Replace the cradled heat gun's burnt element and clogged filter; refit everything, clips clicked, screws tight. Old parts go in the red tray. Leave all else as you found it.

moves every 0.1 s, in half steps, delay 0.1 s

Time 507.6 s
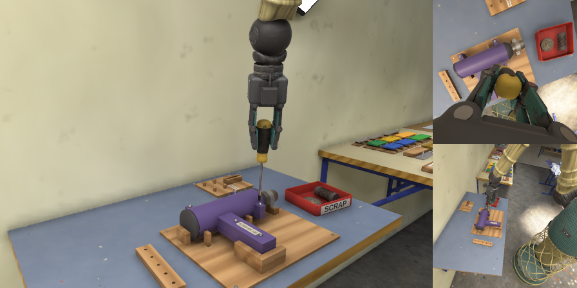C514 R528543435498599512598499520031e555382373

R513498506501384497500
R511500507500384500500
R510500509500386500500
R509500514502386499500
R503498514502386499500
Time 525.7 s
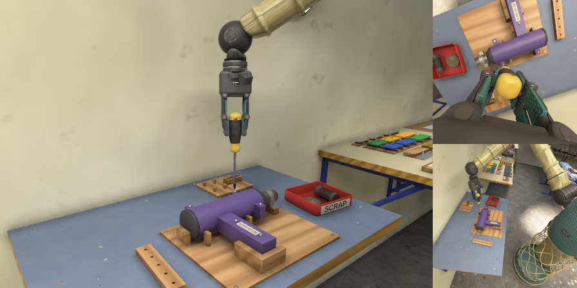C514 R510543461505599486403502475031e609428440

R490500491497406499500e485524512
R493500492497428499500e490516508
R498502494500460500500e493508505
R499504498
R501510497
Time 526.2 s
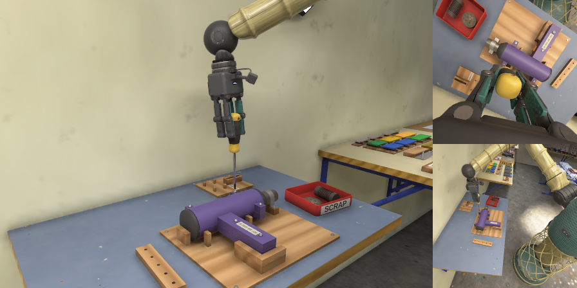C514 R509543459513599492438502422031e606432442

R501510497
R499506498
hold
R500502500
R500502500
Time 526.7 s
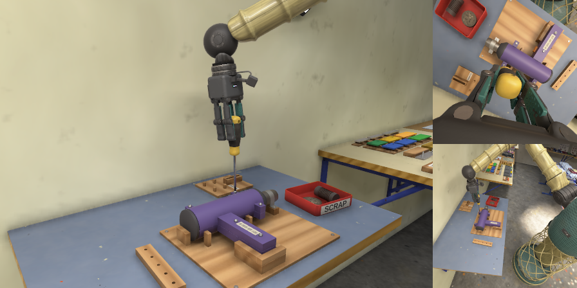C514 R509545459514599491438502422031e606432443

R500502500501508502500
R505504502503550501500
R508506506503594503500e516486492
R514506503503616503500
R515506501501622504500
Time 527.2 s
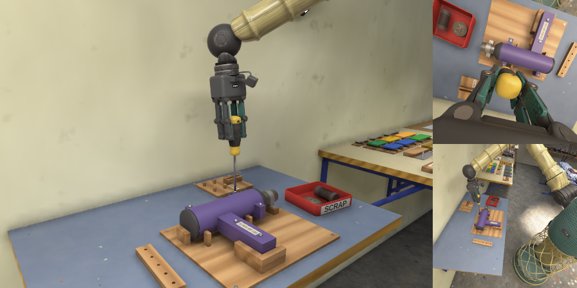C514 R510545460508599487410502457031e609429441

R514506497501624504500
R513506493501622502500
R509506490501622502500e486434454
R509506488499622503500e468428446
R506506487499622504500e445420435
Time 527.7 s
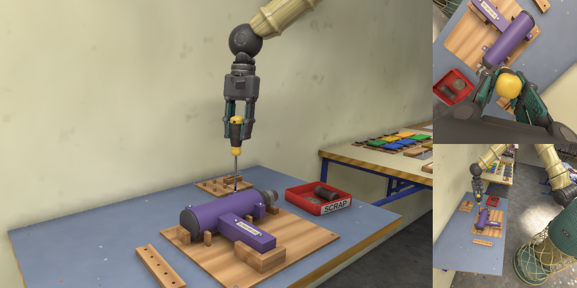C514 R514545459492599491422499563031e606412429

R503506486499622504500
R500506483499624503500
R498504484499624503500
R494504483498622501500
R490504484498622501500
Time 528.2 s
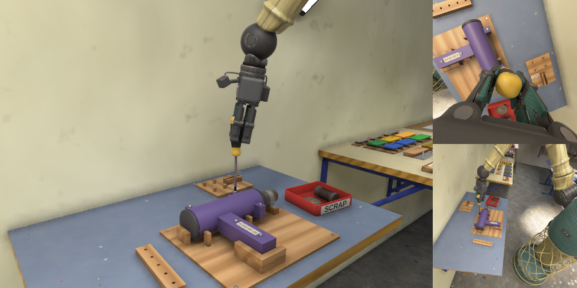C514 R515545456485599507523497597031e579392405

R488504485498622501500
R486504486496622501500
R483504489497622503500
R482504492497622503500
R482504496498622505500
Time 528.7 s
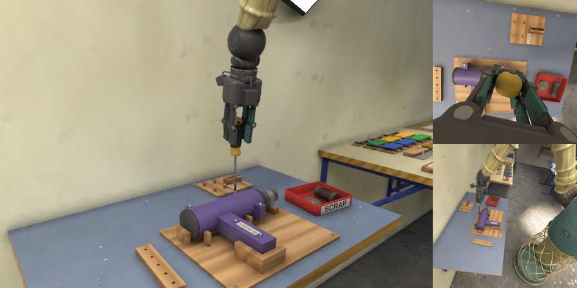C514 R512546454500598519598496522031e540393376

R481504500498622507500
R483504506501622508500
R484504510503622508500
R488504513505622507500e421572469
R490504514506620504500e431572480
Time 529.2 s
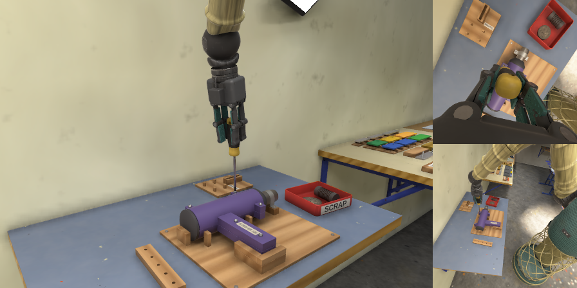C514 R508546455515598509561498421031e512410360

R495504517506620504500e441570489
R499506515506620504500e448568497
R503506514505622502500
R506506511505612502500
R505506507504570501500
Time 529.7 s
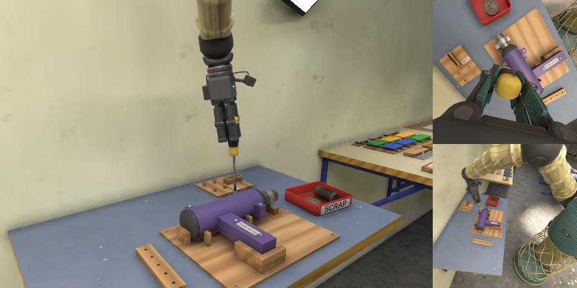C514 R508546459515599493456501410031e500426360

R503506501502526499500
hold
hold
R502494499501500502500
R501486497501492504500
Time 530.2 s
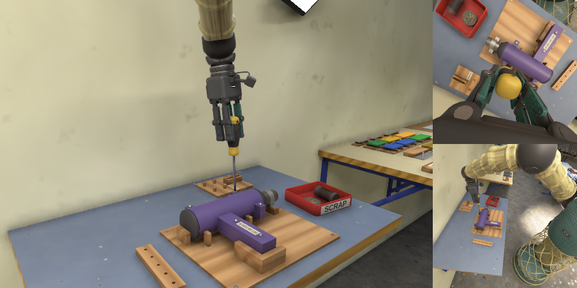C514 R508545459514599492438502422031e499427360

R498484494499452503500
R495490487497408499500
R496496484499388496500
R497498486499384498500e537448491
R502498487499384498500e547440500
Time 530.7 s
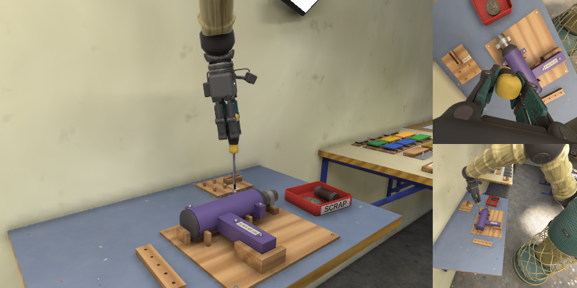C514 R508544457516599501500501400031e506416358

R505496485499384496500e562432514
R508496487499386496500e576428528
R510498488497384497500e590430544
R512498492497384499500e602432559
R515498495497386499500e612440570
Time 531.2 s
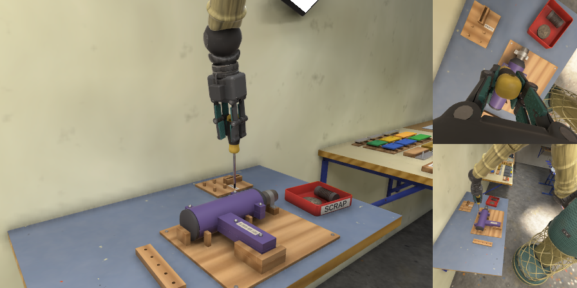C514 R510544454509599514588498453031e528397367

R516498498497386497500
R515498501499384496500
R514498503499384498500
R513498506497386499500
R512498509497386497500
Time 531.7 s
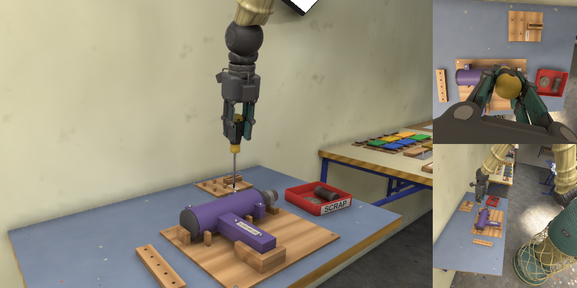C514 R513543454494599514583497555031e561389390

R508500510499384496500
R505500513499384498500
R503498514499386498500
R502498512497386499500
R498500513499386498500
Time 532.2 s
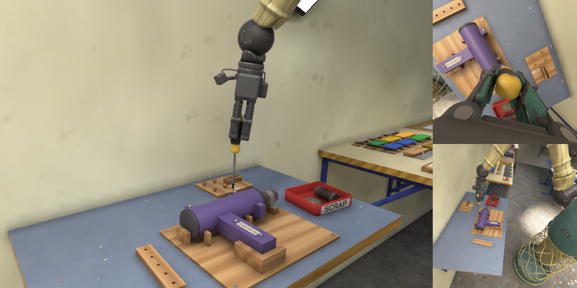C514 R515543457487599501491498600031e594399416

R494500513499384498500
R491500510499384498500
R487498507499386498500
R487498505499386498500
R485498499499384498500
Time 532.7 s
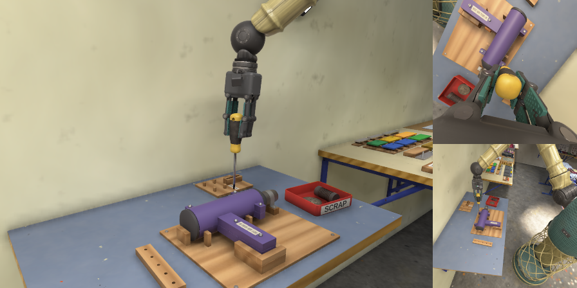C514 R513543461495599489408500539031e610419435

R486500497499384498500e499560539
R485500495499384498500e492550531
R487500492499388498500e485538522
R488498491499406498500e486526514
R493498492499428498500e488516508
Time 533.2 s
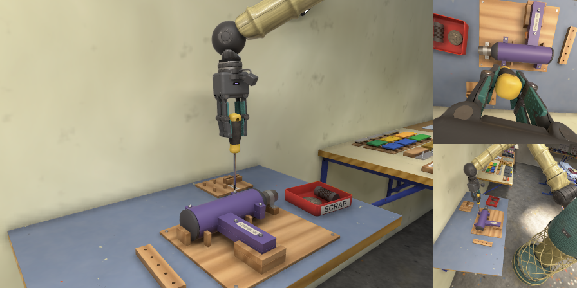C514 R509543460509599490420501440031e608431442

R498502494500460500500e494510506
R501506497
R499510498498498501500
R499510498
R499506498
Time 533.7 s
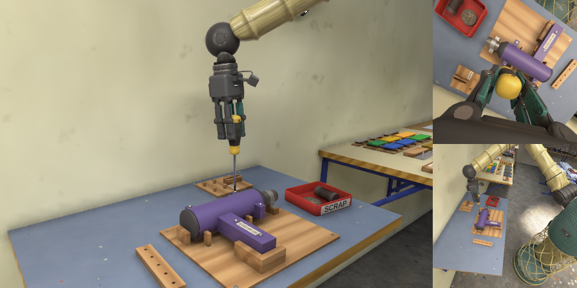C514 R509545459512599491438501421031e607433443

hold
hold
hold
R505504502501550502500
R510506505503600503500
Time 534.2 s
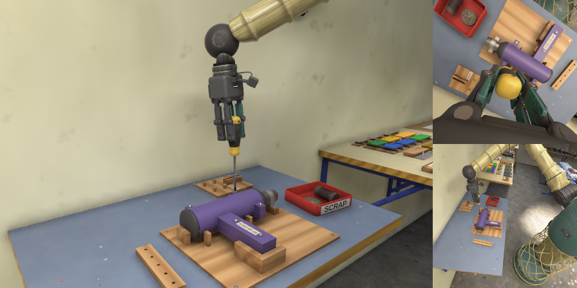C514 R509545459512599491435501424031e607432442

R514506503503622503500e520472484
R515506501501622504500
R514506497501622502500
R513506493501624502500
R511506490501624502500
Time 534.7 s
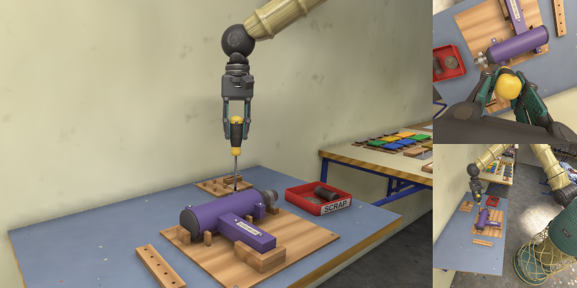C514 R513545460497599488403500523031e609420435

R510506486499622504500
R505506485499622504500
R503506486499622503500
R499506485499622503500
R498504484499622503500
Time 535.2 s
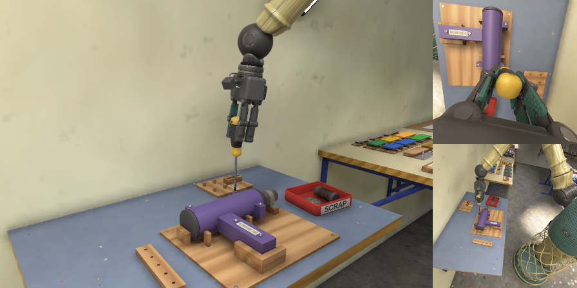C514 R515545457486599500478497598032e591398415

R494504483498622501500
R492504484498622501500
R488504485498622501500
R486504486496622501500
R483504489496622501500
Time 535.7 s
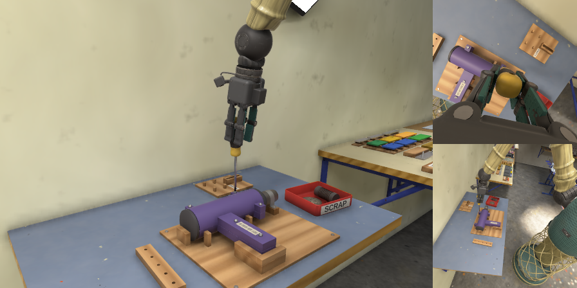C514 R514546454493599516579496562031e554390387

R483504493497622503500
R482504496498624505500
R481504500498622507500e395552438
R483504506500622506500e405560449
R484504510501622508500e413566459
